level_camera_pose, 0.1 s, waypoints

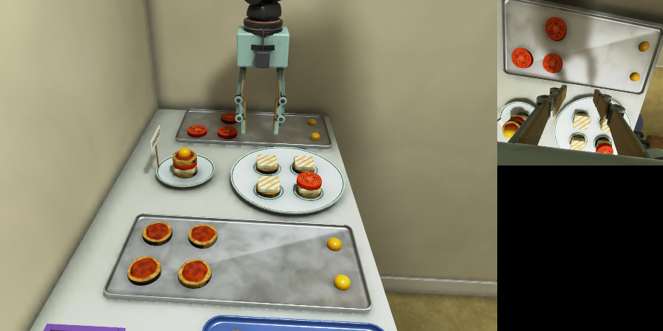R 43 446 876, 1 100 -2, 100 -1 -1, 72. Camera 521, 2 55 83, 100 -3 0
R511612469501600498600499499072

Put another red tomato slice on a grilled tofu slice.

R501614489500600501600500498072
